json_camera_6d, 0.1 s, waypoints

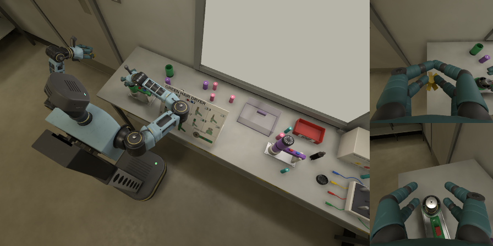R -372 -301 1239, -57 -26 78, 69 -67 28, 51, tips 19 -34 132, 19 33 131, -19 33 131, -19 -33 131. L -588 -449 1175, 42 -38 82, 86 46 -23, 0, tips 19 7 126, 19 -2 122, -19 -12 130, -19 12 130. Base. Camera 1997, -2 -41 -91
{"right": {"position": [-0.372, -0.301, 1.239], "rotation": [-0.457, -0.693, -0.558, 0.685, -0.674, 0.276], "gripper": 0.051, "thumb": [0.019, -0.034, 0.132], "index": [0.019, 0.033, 0.131], "middle": [-0.019, 0.033, 0.131], "ring": [-0.019, -0.033, 0.131]}, "left": {"position": [-0.588, -0.449, 1.175], "rotation": [0.289, -0.802, -0.522, 0.860, 0.457, -0.227], "gripper": 0.000, "thumb": [0.019, 0.007, 0.126], "index": [0.019, -0.002, 0.122], "middle": [-0.019, -0.012, 0.130], "ring": [-0.019, 0.012, 0.130]}, "base": [0.000, 0.000, 0.000]}

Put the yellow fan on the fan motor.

{"right": {"position": [-0.373, -0.314, 1.212], "rotation": [-0.455, -0.699, -0.552, 0.686, -0.670, 0.283], "gripper": 0.073, "thumb": [0.019, -0.045, 0.131], "index": [0.019, 0.045, 0.131], "middle": [-0.019, 0.045, 0.131], "ring": [-0.019, -0.045, 0.131]}, "left": {"position": [-0.549, -0.435, 1.168], "rotation": [0.345, -0.769, -0.538, 0.796, 0.544, -0.267], "gripper": 0.000, "thumb": [0.019, 0.004, 0.125], "index": [0.019, 0.004, 0.119], "middle": [-0.019, 0.011, 0.118], "ring": [-0.019, -0.011, 0.118]}, "base": [0.000, 0.000, 0.000]}
